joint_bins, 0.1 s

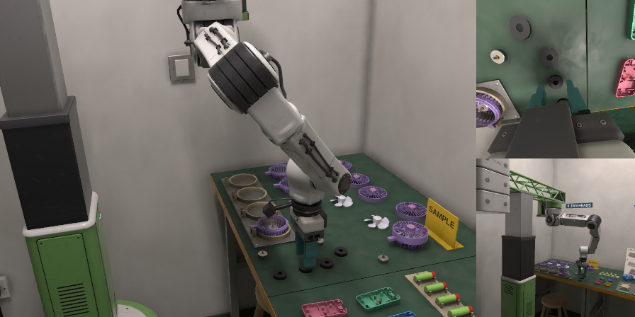R joints 97 92 -142 116 -117 44 -150, 478 -240 39, 0 0 -100, -1 -100 0, 43. Torso joints 528. Base. Camera 129 -1095 672, 20 90 -38, 97 -24 -4

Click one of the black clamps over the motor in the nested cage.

128 127 127 127 127 128 128 116 128 128 128 128
